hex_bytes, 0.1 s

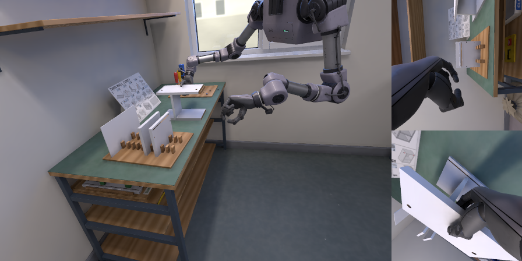R -147 436 1443, -28 0 -96, -10 99 3, 38, tips 15 20 124, 23 73 126, 5 73 125, -13 73 121, -34 74 109. L 77 391 792, -71 57 -42, 62 21 -76, 6, tips 16 -31 108, 22 -62 110, 5 -43 74, -11 -40 66, -27 -38 59. Base. Camera 1417, -5 47 88, 99 11 0

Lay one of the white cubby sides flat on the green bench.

8057F575B8008008009A7800800800800800800800800800800800800800800800800800800800800800EDF800800800800800800800800800800800800800800800800800800
